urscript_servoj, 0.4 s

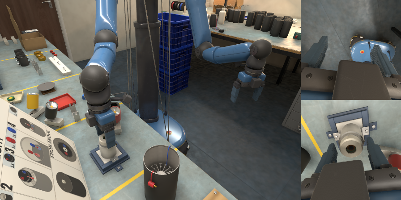R joints 2 48 48 0 -95 58, 697 -237 100, 1 0 -100, -86 -50 -1, 64. L joints 19 21 94 0 -115 -19, 524 365 94, 0 0 -100, 0 -100 0, 94. Torso joints 658. Base. Camera 1173 -142 560, -82 10 -56, 13 99 -1
servoj([0.0340, 0.8411, 0.8314, -0.0006, -1.6630, 1.0103]) # right
rq_move(80) # right
servoj([0.3240, 0.3663, 1.6410, -0.0001, -2.0077, -0.3240]) # left
rq_move(0) # left
set_torso([0.658])
set_base([0.000, 0.000, 0.0000])

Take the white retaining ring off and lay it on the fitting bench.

servoj([0.0338, 0.8428, 0.8268, -0.0007, -1.6605, 1.0105]) # right
rq_move(153) # right
